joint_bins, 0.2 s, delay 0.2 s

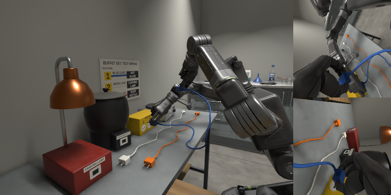R joints 131 0 -91 81 71 -55 -1, 625 178 91, 58 -10 -81, 16 99 -1, 30, tips 15 24 124, 24 69 125, 6 69 125, -10 42 56, -22 42 51. L joints 151 64 -72 100 132 -86 -55, 469 233 294, 53 -10 -84, 17 98 -1, 24, tips 14 -27 124, 23 -66 126, 6 -66 125, -10 -43 56, -22 -42 51. Torso joints 50. Base. Camera 367 997 379, 34 -92 -17, -94 -34 -2

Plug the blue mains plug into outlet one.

126 128 124 124 128 133 125 40 128 128 128 128 128 128 128 128 128 128 128 128 128 128 128 129 128 128 128 128 128 128 25 128 128 128 128 128 128 128 128 128 128 128 128 128 128 128 127 128 128 128
